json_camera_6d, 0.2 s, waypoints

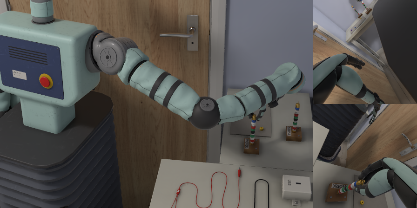R 314 38 1619, 4 82 57, -72 -37 58, 12, tips 13 27 104, 20 51 105, 5 52 105. L -286 -61 1897, 4 82 57, -100 3 2, 81, tips 13 10 103, 18 -89 104, 3 -90 105. Base. Camera 1102, -4 -82 -57
{"right": {"position": [0.314, 0.038, 1.619], "rotation": [-0.689, 0.438, -0.578, -0.723, -0.371, 0.582], "gripper": 0.012, "thumb": [0.013, 0.027, 0.104], "index": [0.020, 0.051, 0.105], "middle": [0.005, 0.052, 0.105]}, "left": {"position": [-0.286, -0.061, 1.897], "rotation": [0.003, 0.570, -0.822, -0.999, 0.034, 0.020], "gripper": 0.081, "thumb": [0.013, 0.010, 0.103], "index": [0.018, -0.089, 0.104], "middle": [0.003, -0.090, 0.105]}, "base": [0.000, 0.000, 0.000]}

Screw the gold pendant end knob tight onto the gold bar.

{"right": {"position": [0.314, 0.038, 1.618], "rotation": [-0.708, 0.427, -0.563, -0.705, -0.383, 0.597], "gripper": 0.004, "thumb": [0.013, 0.032, 0.104], "index": [0.020, 0.048, 0.105], "middle": [0.005, 0.048, 0.105]}, "left": {"position": [-0.286, -0.061, 1.897], "rotation": [0.003, 0.569, -0.822, -0.999, 0.034, 0.020], "gripper": 0.081, "thumb": [0.013, 0.010, 0.103], "index": [0.018, -0.089, 0.104], "middle": [0.003, -0.090, 0.105]}, "base": [0.000, 0.000, 0.000]}
